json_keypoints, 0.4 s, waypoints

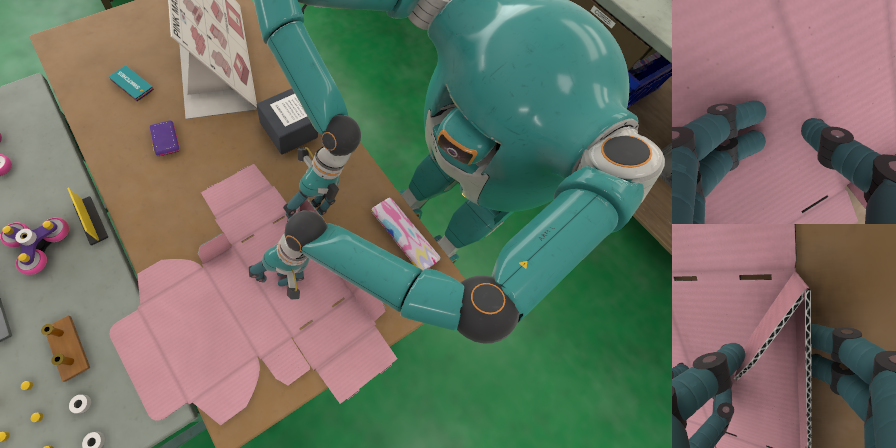R 463 -75 858, 35 3 -93, -93 -4 -36, 40, tips 0 -36 146, 12 21 147, -12 22 147. L 592 5 825, 30 -12 -95, 87 -38 32, 24, tips 0 21 145, 12 -20 147, -12 -20 146. Base. Camera 653 271 1678, -26 -32 -91, -84 54 5
{"right": {"points": [420.3, -79.6, 970.6, 490.8, -74.2, 869.1, 434.8, -76.7, 847.8], "thumb": [0.0, -35.7, 145.7], "index": [11.5, 21.1, 147.0], "middle": [-11.5, 21.5, 146.7]}, "left": {"points": [556.6, 20.1, 938.3, 611.4, -3.0, 831.8, 573.3, 13.4, 817.7], "thumb": [0.0, 20.7, 145.2], "index": [11.5, -20.1, 146.6], "middle": [-11.5, -20.3, 146.5]}, "base": [0.0, 0.0, 0.000]}

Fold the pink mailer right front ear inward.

{"right": {"points": [435.8, -77.0, 974.8, 484.7, -72.7, 863.8, 450.6, -74.5, 854.4], "thumb": [0.0, -15.6, 141.2], "index": [11.5, 15.9, 143.9], "middle": [-11.5, 16.1, 143.6]}, "left": {"points": [553.2, 20.6, 918.6, 616.5, -5.9, 814.7, 558.7, 19.2, 794.3], "thumb": [0.0, 20.9, 145.3], "index": [11.5, -35.1, 150.6], "middle": [-11.5, -48.6, 151.3]}}
